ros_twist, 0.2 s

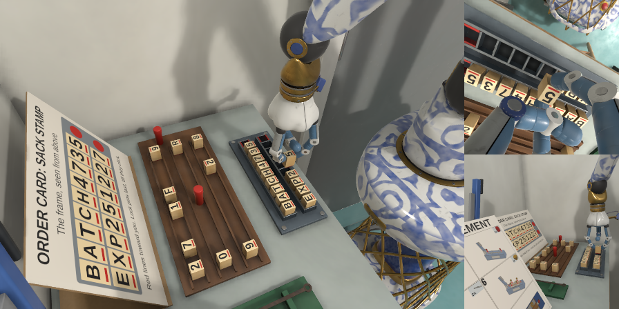R 322 -143 79, -4 -1 -100, 6 100 -1, 29, tips 0 29 102, 17 10 148, -17 10 146. Base. Camera 627 233 568, -29 -62 -73, -91 42 1

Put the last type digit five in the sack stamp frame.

twist: {linear: {x: -0.003, y: 0.000, z: -0.051}, angular: {x: -0.04, y: 0.09, z: 0.04}}
gripper: {position: 0.014}
thumb: {thumb_x: 0.000, thumb_y: 0.000, thumb_z: 0.000}
index: {index_x: 0.000, index_y: 0.000, index_z: 0.000}
middle: {middle_x: 0.000, middle_y: 0.000, middle_z: 0.000}
cmd_vel: {linear: {x: 0.000, y: 0.000}, angular: {z: 0.00}}
